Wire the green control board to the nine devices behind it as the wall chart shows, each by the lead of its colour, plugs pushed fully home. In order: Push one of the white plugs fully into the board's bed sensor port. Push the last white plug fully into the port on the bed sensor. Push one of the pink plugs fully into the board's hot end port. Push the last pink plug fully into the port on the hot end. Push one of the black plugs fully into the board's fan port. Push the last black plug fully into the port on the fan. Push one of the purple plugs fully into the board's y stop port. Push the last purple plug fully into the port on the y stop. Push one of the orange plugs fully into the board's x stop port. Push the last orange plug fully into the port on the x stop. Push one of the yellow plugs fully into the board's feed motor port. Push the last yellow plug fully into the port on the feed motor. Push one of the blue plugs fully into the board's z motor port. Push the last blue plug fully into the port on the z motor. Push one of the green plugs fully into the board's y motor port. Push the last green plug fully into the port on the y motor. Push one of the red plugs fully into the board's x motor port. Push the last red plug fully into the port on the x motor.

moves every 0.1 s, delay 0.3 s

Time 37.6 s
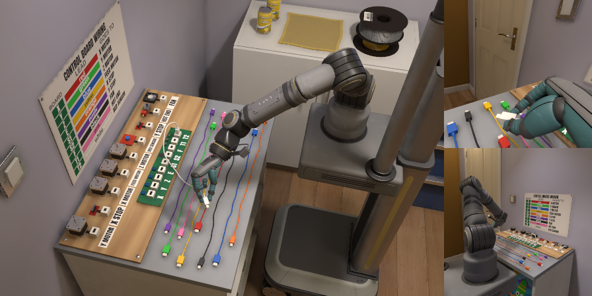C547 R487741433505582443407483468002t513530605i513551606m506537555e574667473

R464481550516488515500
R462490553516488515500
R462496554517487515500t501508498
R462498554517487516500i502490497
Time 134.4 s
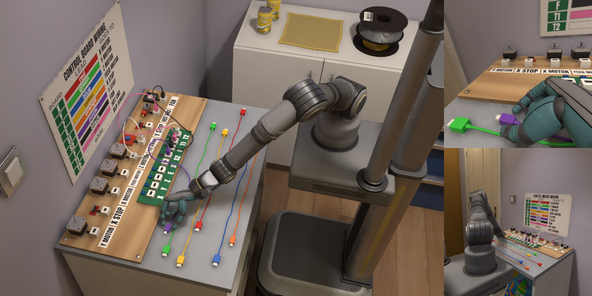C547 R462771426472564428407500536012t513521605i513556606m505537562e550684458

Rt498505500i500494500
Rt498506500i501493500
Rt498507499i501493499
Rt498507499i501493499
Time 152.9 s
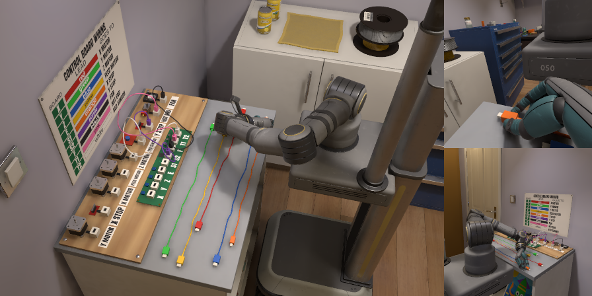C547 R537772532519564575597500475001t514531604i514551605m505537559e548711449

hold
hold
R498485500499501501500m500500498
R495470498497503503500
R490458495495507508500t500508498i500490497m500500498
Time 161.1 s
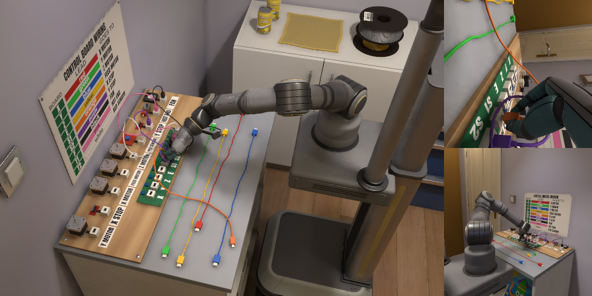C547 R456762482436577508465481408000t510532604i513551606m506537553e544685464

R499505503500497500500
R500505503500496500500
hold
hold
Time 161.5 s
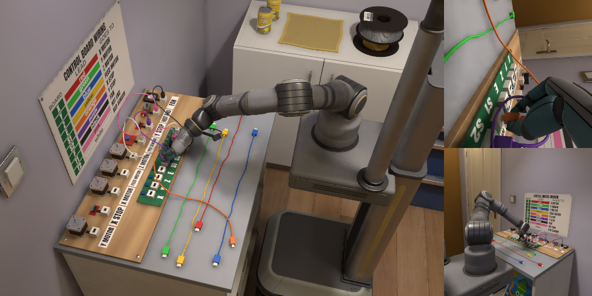C547 R456762482436577509463480409000t509532604i513551606m506537553e544685464

R499505502
hold
hold
R499506502500499499500t505516494i503482493
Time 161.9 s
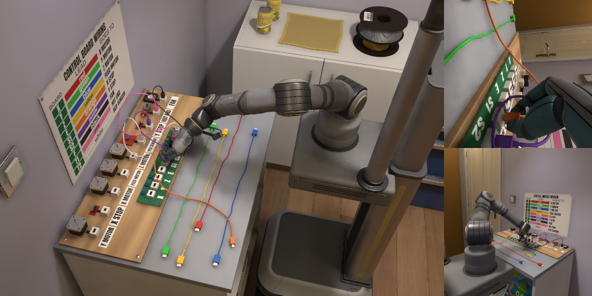C547 R457762482436576507466480408000t509532604i513551606m506537553e543685465

R499507502t506520492i504478491
R499509502499499500500
R498509502
R498509502i504477490
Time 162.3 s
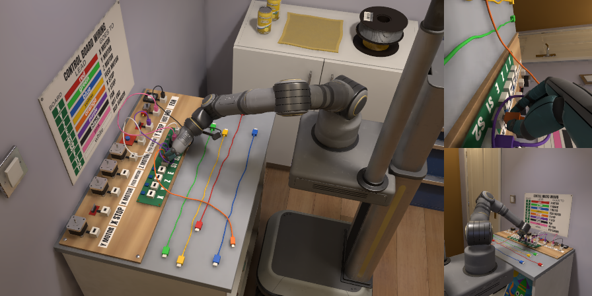C547 R457763482436576506466479408000t509533604i514551606m506537553e543686465

hold
hold
hold
hold
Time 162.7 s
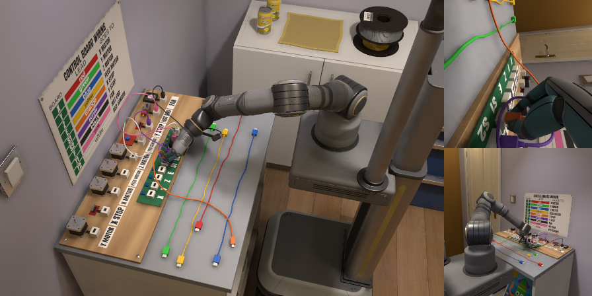C547 R456764483435576505467478408000t509533603i515552606m506537553e542687465

R499502500507496497500t505517493i501479491
R498500498512492496500t505516494i501480492
R498499498512492496500t505510496i500484494m500500502
Rt503500499i497493497m500499506
Rt502494500i497501499m500500507
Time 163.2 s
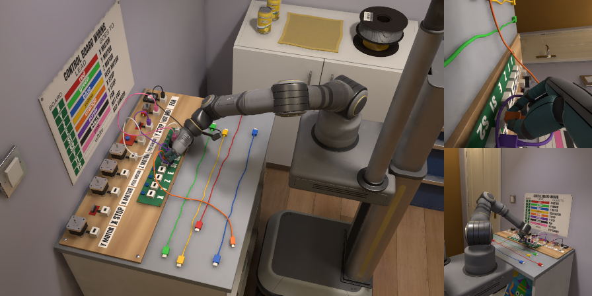C547 R456763483436577507469483406000t510533604i517551606m506537553e542686465

Rt502494501i498503500m500501506
Rt502495501i498503500m500500505
R501499501t502496501
R506492499m499500501e507496495
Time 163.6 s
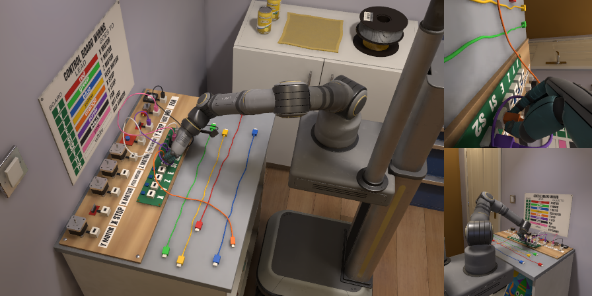C547 R456763482438578509473490404004t511528604i514552605m506537559e543686464

R511482497m499500500
R515468495i500499500
R517456496t499501500
R515447497e531467500
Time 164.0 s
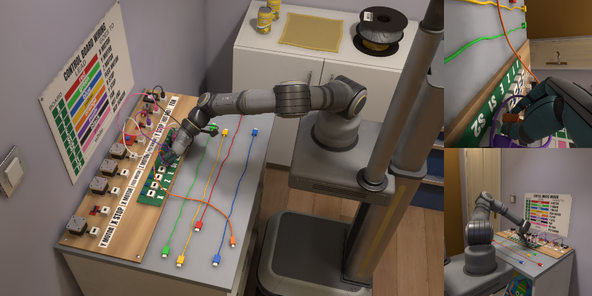C547 R458760481438578509473490404009t513524605i513554605m505537562e544685463

R513443498e532468503
R510441499e531470505
R508444500e529473507
R506459501e520481506
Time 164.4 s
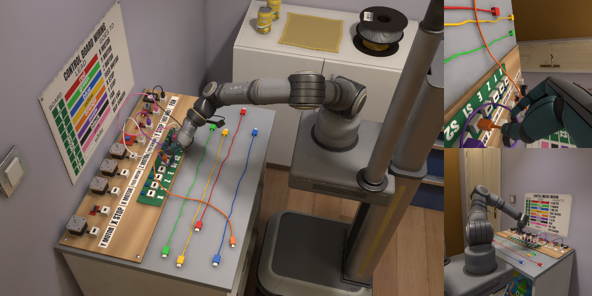C547 R462747480437577510473490404007t513525605i513553605m505537562e553675463

R503476501
hold
hold
hold
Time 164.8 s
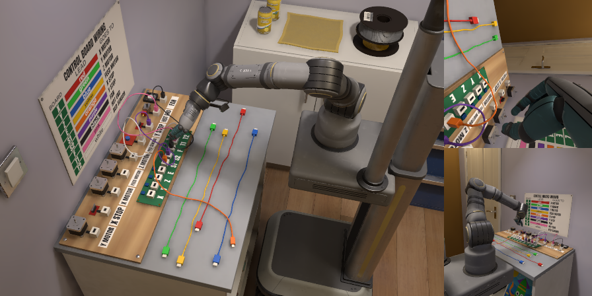C547 R464732480438578509473490404007t513525605i513553605m505537562e561668464

hold
hold
B500505500
B500513500
B500523500
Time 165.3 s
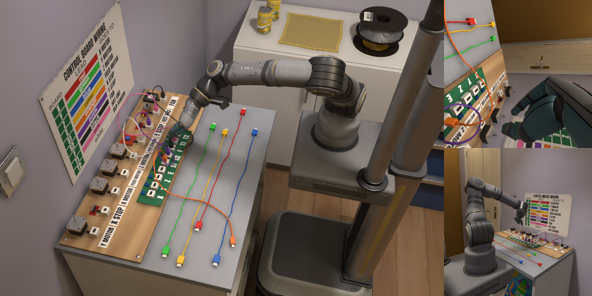C547 R464732480438578509473490404007t513525605i513553605m505537562e561668464

B500532500
B500540500
B501548500
B501554500
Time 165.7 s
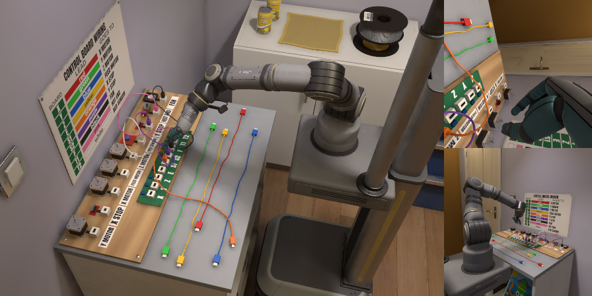C547 R462732469438578509473490404007t513525605i513553605m505537562e559668456

B500560500
B500565500
B501569501
B501570501
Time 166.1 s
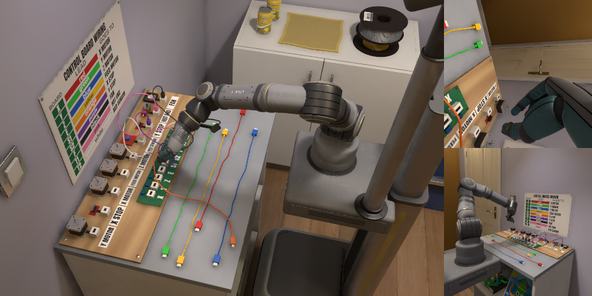C547 R456732450438578509473490404007t513525605i513553605m505537562e553668434

B501571500
B500570500
B500569500
B501565500
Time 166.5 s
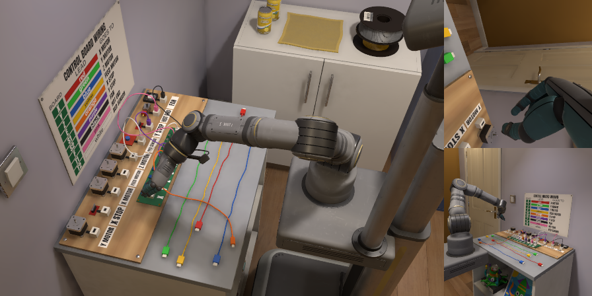C547 R449732420438578509473490404007t513525605i513553605m505537562e546668405

B501561500
B500555500
B500548500
B500540500
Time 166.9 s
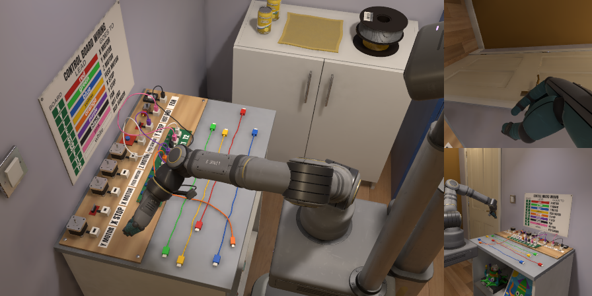C547 R442732393438578509473490404007t513525605i513553605m505537562e539668378

B500532500
B500524500
B501514500
hold
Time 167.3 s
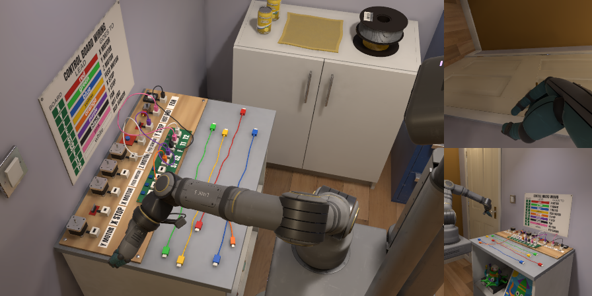C547 R437732375438578509473490404007t513525605i513553605m505537562e534668361

hold
hold
hold
hold
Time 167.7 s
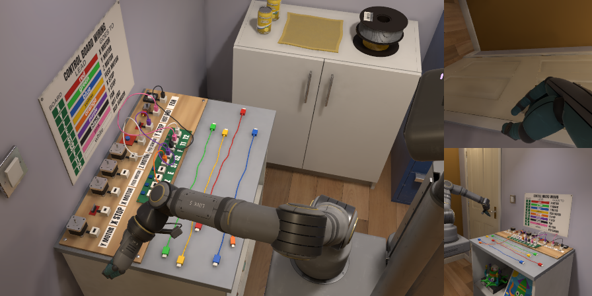C547 R436732373438578509473490404007t513525605i513553605m505537562e533668358

hold
R509500510495503496500i500501500
R517500520491507492500t500497500i500504500
R525500529486510488500
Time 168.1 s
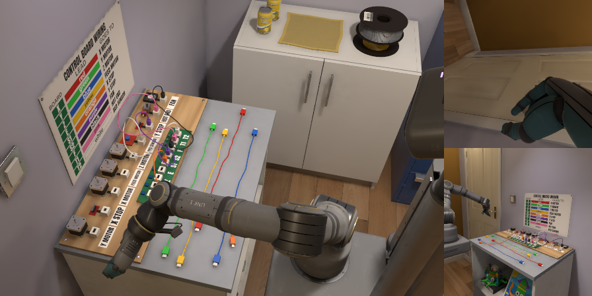C547 R436732373438578509473490404007t513525605i513553605m505537562e533668358

R529501533484512486500
R531501534483512485500e502489517
R532502535483513485500e500490517
R532502535483513485500e499491517
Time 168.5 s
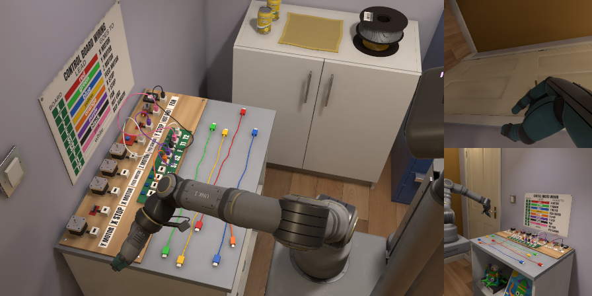C547 R443732379446584505464482409011t512523605i513556605m505537562e534665362

R533502536483513484500e498492518
R533501535483513484500
R534501534483513484500
R535502533483513485500
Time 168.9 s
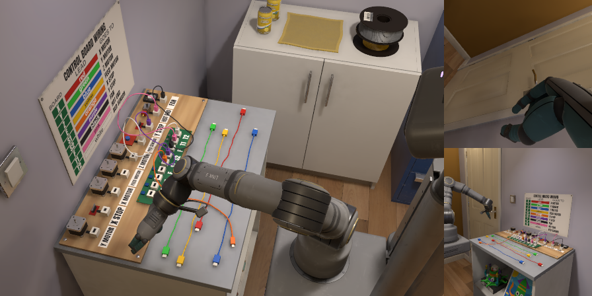C547 R455733391462592493446472421012t512522605i513557605m505537562e534662367

R535502532483513485500
R536502531483512485500
R537502530482512484500
R538502530482512484500e490499519
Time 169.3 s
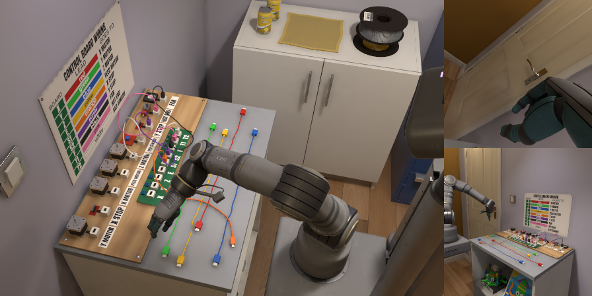C547 R465734400474595482433469433012t512522605i513557605m505537562e534660373

R538503530483513484500
R538506529483513484500
R537509528483513485500
R536516525483513485500
